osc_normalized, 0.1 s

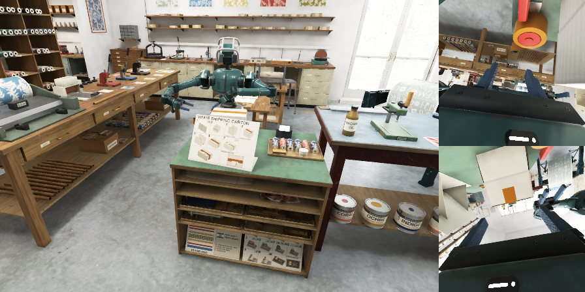R 555 -209 211, -4 97 -24, -100 -4 0, 110. L 385 -40 185, -10 -76 -64, 99 -14 1, 58. Base. Camera 2348 365 786, -88 -17 -44, -19 98 1

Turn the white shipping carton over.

[-0.002, 0.120, -0.077, 0.000, 0.000, 0.000, -1.00, 0.024, 0.059, 0.089, -0.014, 0.007, -0.020, -0.78, 0.000, 0.000, 0.000]
